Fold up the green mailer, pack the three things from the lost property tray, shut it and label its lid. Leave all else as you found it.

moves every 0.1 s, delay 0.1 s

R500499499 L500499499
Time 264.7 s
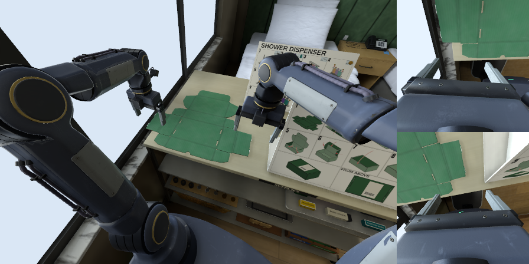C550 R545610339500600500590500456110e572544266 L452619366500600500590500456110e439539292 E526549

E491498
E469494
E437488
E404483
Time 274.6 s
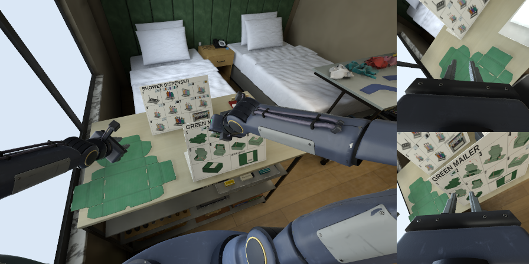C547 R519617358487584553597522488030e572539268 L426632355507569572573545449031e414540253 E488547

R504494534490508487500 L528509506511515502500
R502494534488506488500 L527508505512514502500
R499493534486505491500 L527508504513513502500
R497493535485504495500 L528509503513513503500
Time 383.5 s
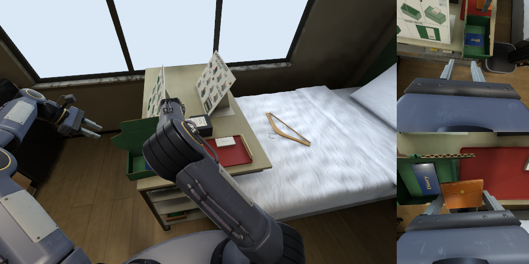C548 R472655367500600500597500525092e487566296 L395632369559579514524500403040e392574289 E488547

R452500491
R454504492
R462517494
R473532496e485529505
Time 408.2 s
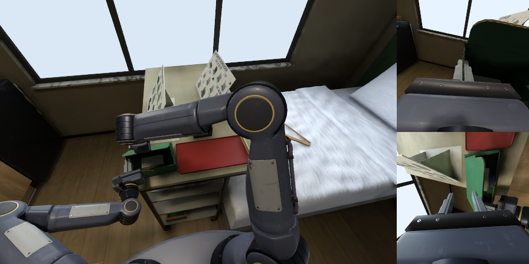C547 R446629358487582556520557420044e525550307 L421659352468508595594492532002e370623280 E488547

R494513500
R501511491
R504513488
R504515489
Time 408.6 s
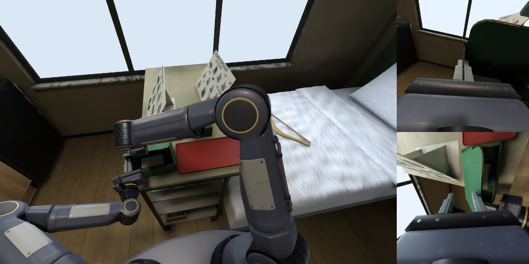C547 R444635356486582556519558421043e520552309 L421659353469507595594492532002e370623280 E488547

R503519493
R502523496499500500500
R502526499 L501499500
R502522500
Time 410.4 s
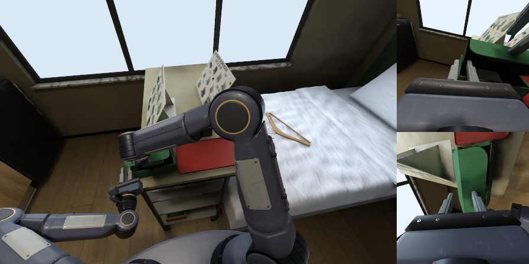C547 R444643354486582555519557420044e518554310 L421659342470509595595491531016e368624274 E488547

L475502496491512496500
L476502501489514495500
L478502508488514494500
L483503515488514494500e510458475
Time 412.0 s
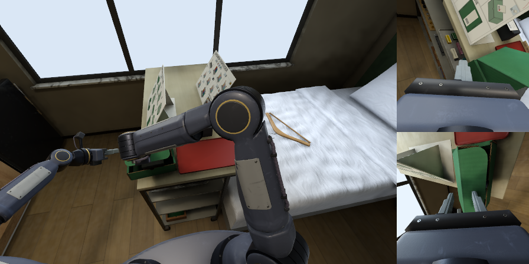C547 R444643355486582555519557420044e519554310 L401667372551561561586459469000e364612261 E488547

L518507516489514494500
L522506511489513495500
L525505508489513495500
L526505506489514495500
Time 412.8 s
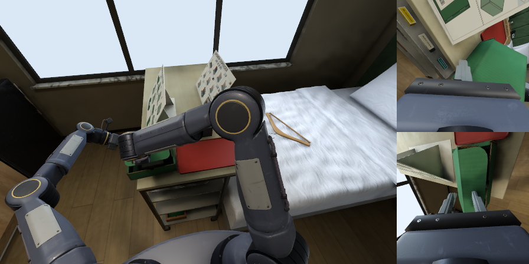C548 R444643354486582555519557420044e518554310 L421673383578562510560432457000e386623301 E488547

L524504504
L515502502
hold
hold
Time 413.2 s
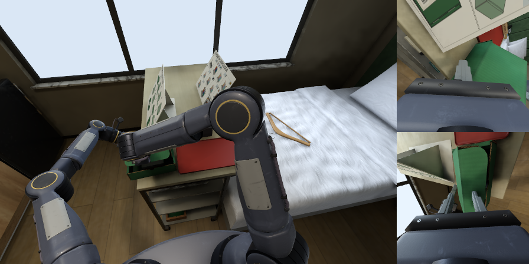C548 R444643354486582555519557420044e518554310 L429675384579561507558431456000e388624303 E488547

L501499499
hold
L503499499
R502502501 L515501496
R503507502500499500500 L526502493500499500500
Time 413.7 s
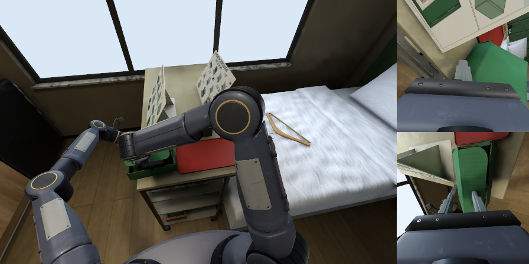C547 R444643354486582555519557420044e518554310 L430675384579561508558431456000e388624303 E488547

R504516501498499499500 L520501494
R503522499495500498500 L507499498
R500523502493500498500
R499520506492500499500
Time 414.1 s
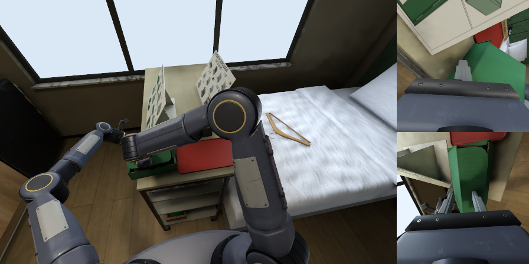C547 R445649354487585552521553418044e517556312 L436675383578561508558431457000e386623301 E488547

R499519505493500499500
R500518501494500499500
R501517499494500499500
R501516499494500499500
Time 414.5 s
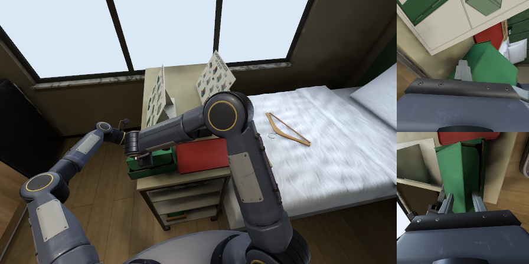C547 R445657355490591541522542412044e516562318 L436675383579561508558431457000e386623301 E488547

R501515499495499499500
R501513500497500499533
R501508500499500500500 L502499498
hold
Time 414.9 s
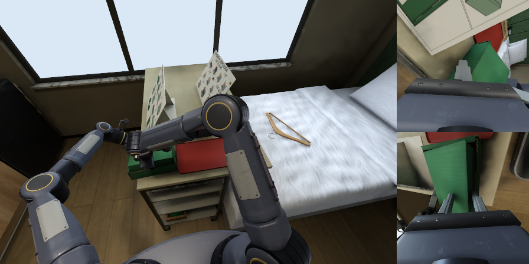C548 R445664354492594533523534409045e515567322 L436675383579561508558431457000e386623301 E488547

hold
hold
hold
R501500499499500500500
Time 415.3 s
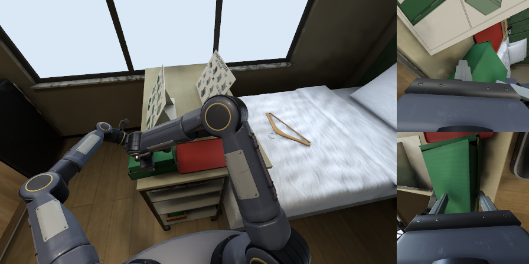C548 R445664354492594533523534409077e515567322 L437675382579561508558431457000e386623301 E488547

R501504497496500499500
R502509495493500498500
R502510495492500498500
R502509496491500498500
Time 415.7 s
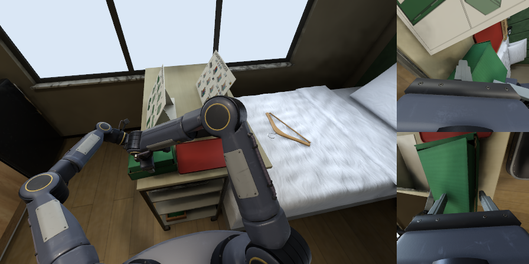C548 R445667353493596527524527407078e515570325 L437675382579561508558431457000e386623301 E488547

R502509497492500498500
R502509498494500499500
hold
hold
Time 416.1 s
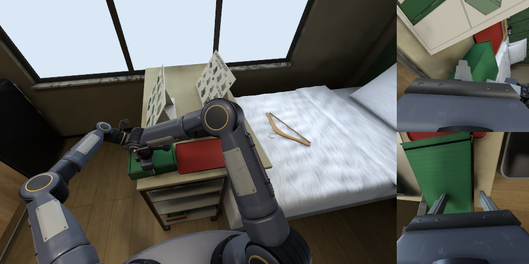C548 R445670353495598517524518405077e515574328 L437675382579561508558431457000e386623301 E488547

hold
R501495499 L499496504
R503488499500500499460 L495492509
R512482504504500500460 L492487505499499501500
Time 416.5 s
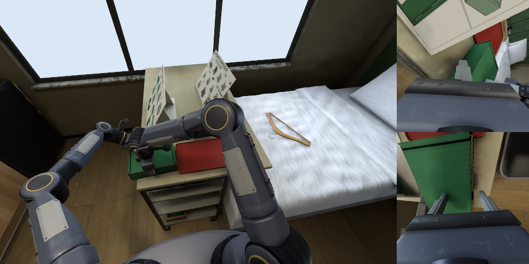C548 R445669353495598517524518405077e516574328 L436675383579561508558431457000e387623301 E488547

R521480508508500502460 L489483499499498503500e497493497
R525480509512501503500 L488481496498495507500e491484493
R525480510516501504460 L488482495496492511538
R525481511518501504465 L489481494494490513500
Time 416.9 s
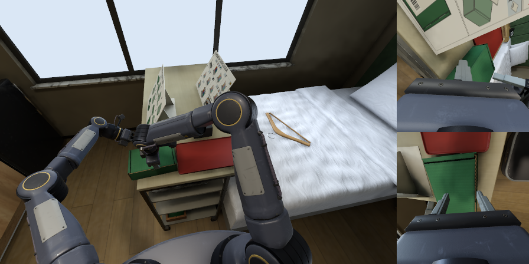C548 R453662356493596528523529407059e522565324 L431669384575565510563433461000e386619300 E488547

R526484513518501503500 L491481493494490513500
R527487515518501503500 L494480492495491514500
R527491517518501504500 L499480490494491514500
R527494518518501504500 L505481488494490514500
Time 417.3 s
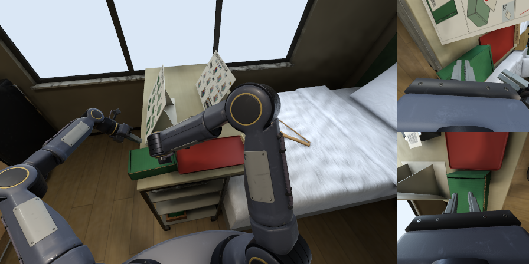C548 R465654363488582556519557420024e528553313 L427660381556582514582447479022e384599295 E488547

R527497519518501504500 L509484487495490513500
R527498520519501504500 L512486487494490514500
R526499520519501504500 L516487488494490514500
R525499520518501504500 L519490491495491513500
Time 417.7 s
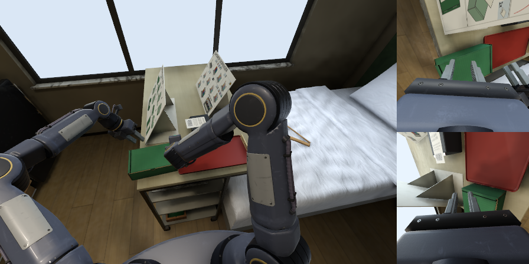C547 R475653371486565574515576436024e529553313 L430654376538591513592462494038e387587294 E488547

R524499521518501504500 L521494494494491513500
R522502523519501505500 L522497497494490513500
R518505524519501505500 L522500501495490513500
R511509525518501504500 L520501502495491513500e530498520
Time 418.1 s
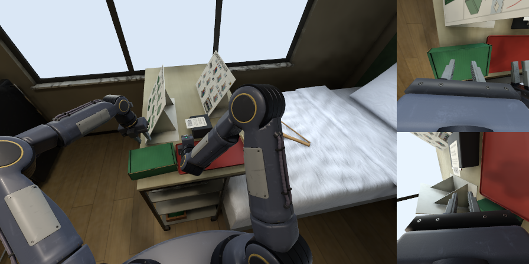C547 R486654380484542589509591459024e530560321 L438651374517598509598482511038e399576298 E488547

R505512526517501504500 L518501502496492511500
R500513523513501503500 L512501501497495507500
R498512518509500502500 L507500500498497504500
R497508513506500501500 L503500499
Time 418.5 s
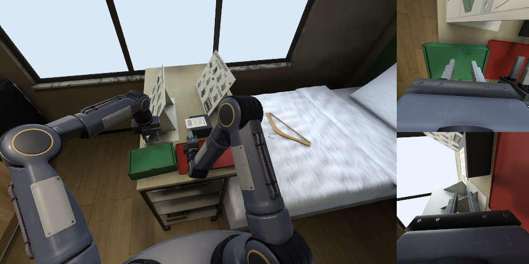C548 R488660392483517597502599483024e524578333 L446652375500600504597499523038e411575305 E488547

R499505508504500500500
R500502504
hold
R500499499
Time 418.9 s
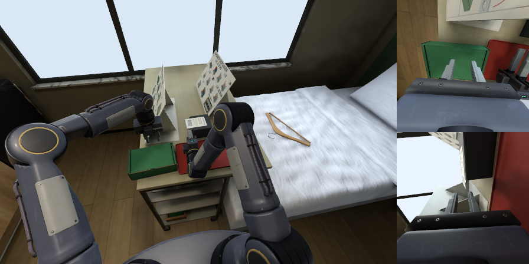C548 R488662396483512598502599488024e524581334 L446652375499600503597500524038e411575305 E488547

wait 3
R500499499
L499500499
hold
hold
R500499499 L501499499
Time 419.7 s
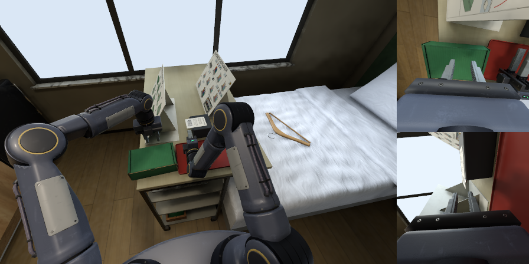C548 R488662396483512598502599488024e523581334 L446652375499600504597500524038e411575305 E488547

hold
R498502508
R494508525
R493509533
R496505530
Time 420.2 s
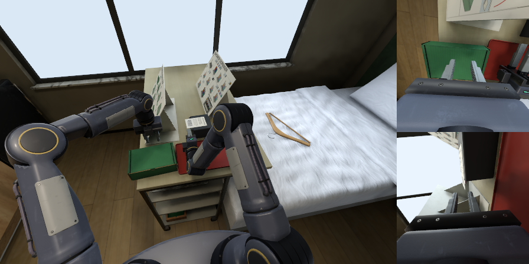C548 R486664401483512598502599488024e523584336 L446652375499600504597500524038e411575305 E488547

R498502523
R499501515
R499500509
hold
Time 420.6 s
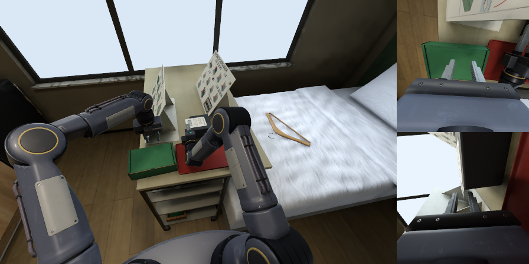C548 R485665412483512598502599488024e523587337 L446652375499600504597500524038e411575305 E488547

hold
R500499498500500500476
hold
hold
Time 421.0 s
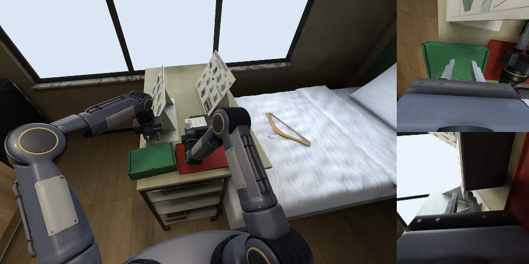C548 R484666413483512598502599488024e523588337 L446652375499600504597500524038e411575305 E488547

hold
hold
hold
R501499499
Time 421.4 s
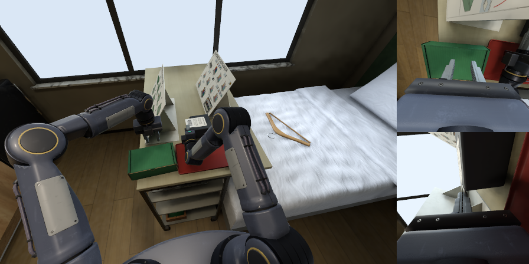C548 R484665413483512598502599488000e523588337 L446652375499600504597500524038e411575305 E488547

R501493499
R501485499
R501476498
R500472496
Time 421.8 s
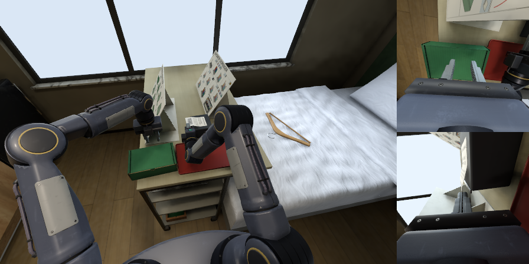C548 R485660413483512598502599488000e525583336 L446652375499600503597500524038e411575305 E488547

R501476495
R501484494
hold
hold
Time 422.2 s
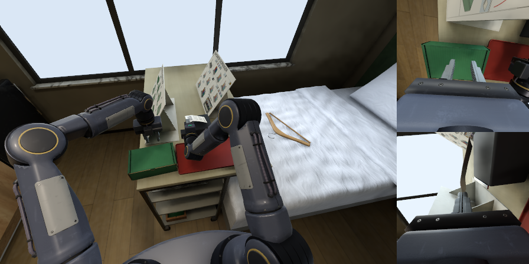C548 R485653411483512598502599488000e527577333 L446652375499600504597500524038e411575305 E488547

R501499499
hold
R501498498
R502498489
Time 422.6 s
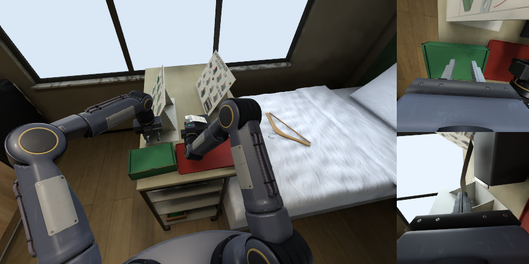C548 R485653411483512598502599488000e527577333 L446652375499600504597500524038e411575305 E488547

R504497479
R505497474500495501500
R504497474500490501500
R505497475499486502500
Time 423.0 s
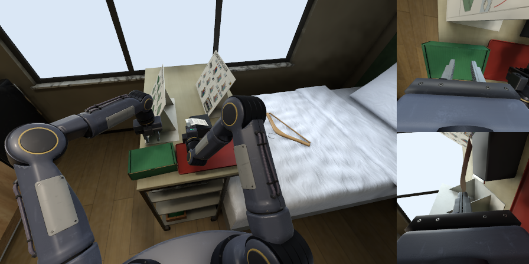C548 R486652402478512597502599488000e529574332 L446652375499600504597500524038e411575305 E488547

R505497475499483502500
R505497475499482502500e523492497
R504497474499482502500e522493496
R502498474499482502500
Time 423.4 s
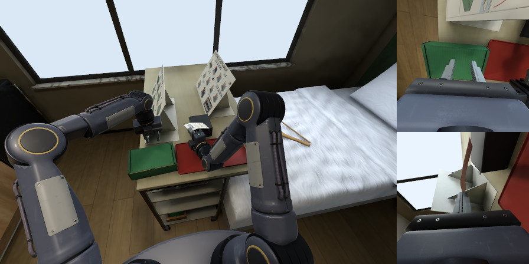C548 R488650389451513586503599487000e541569330 L446652375499600503597500524038e411575305 E488547

R500498474499482502500
R496498475499482502500
R491498475499482502500
R487499478499482502500
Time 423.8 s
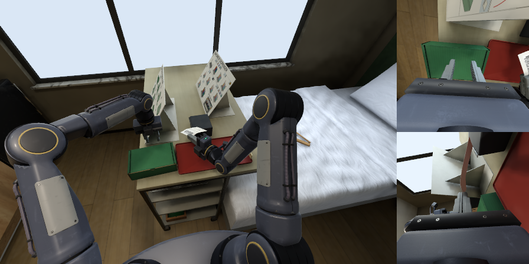C548 R487650380432513572503599486000e547568329 L446652375499600504597500524038e411575305 E488547

R484499479499482502500
R481500481499482502500
R480500482499482502500e497505504
R480500483500482502500e494506505
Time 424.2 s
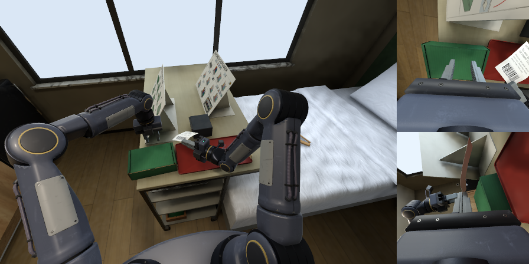C548 R479650371413511548504599485000e550569330 L446652375499600504597500524038e411575305 E488547

R480500483500482502500
R480501483499482502500
R480500483499482502500
R480500482499482502500
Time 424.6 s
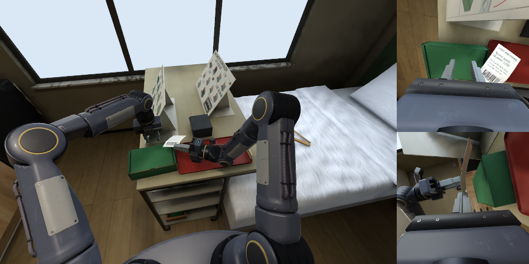C548 R470651364403509522505599485000e548572332 L446652375499600504597500524038e411575305 E488547

R480500483499482502500
R480500483499482502500
R479501484499482501500
R478502487499482502500
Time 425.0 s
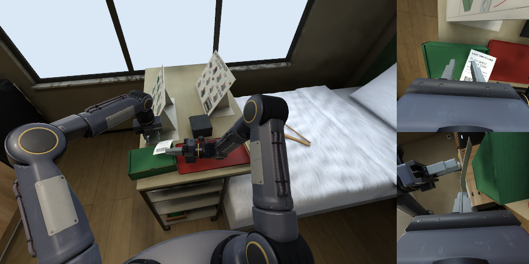C548 R461651356400506495507599485000e542577335 L446652375499600504597500524038e411575305 E488547

R479504490499484502500
R487513494499490501500
R497521498500497500500
R501521499
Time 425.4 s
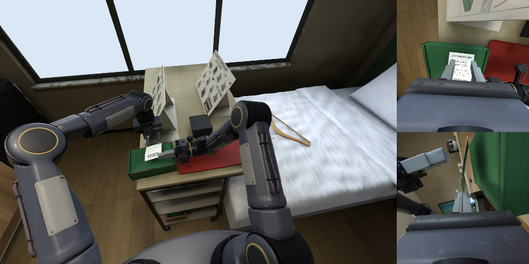C548 R455656354402505479508599485000e537583338 L446652375499600504597500524038e411575305 E488547

R501516499
R500509499
R500505499
hold
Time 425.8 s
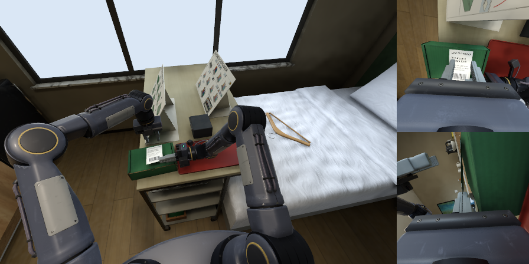C548 R455662354402505479508599486000e536589340 L446652375499600504597500524038e411575305 E488547

hold
hold
R502499498500501500500 L500511498
R503499497500502500500 L499523498
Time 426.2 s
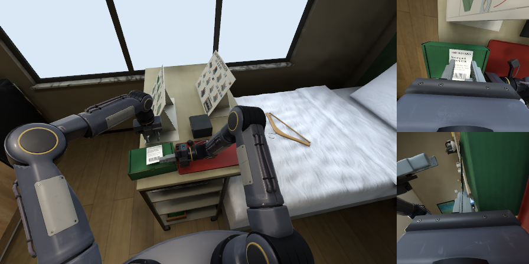C548 R455662354402505480508599486000e536589340 L446654375499600504597500524038e411576305 E488547

L499527498
L500526498
L500521499
L499517499
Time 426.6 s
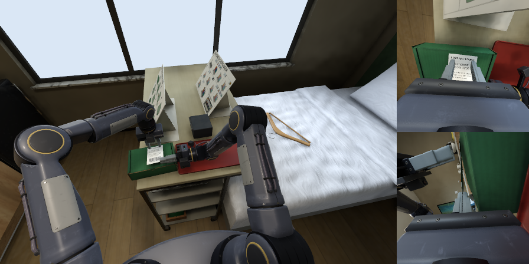C548 R456662353402505481508599485000e536589340 L446665374499600503597500524038e410580308 E488547

L500513500
R500499499500500500513 L500510499
L500508499
hold
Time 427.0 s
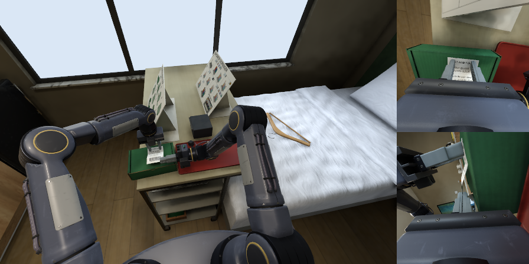C547 R456662354402505481508599485000e536589340 L445668375499600504597500524038e410581309 E488547

hold
hold
hold
R501499497
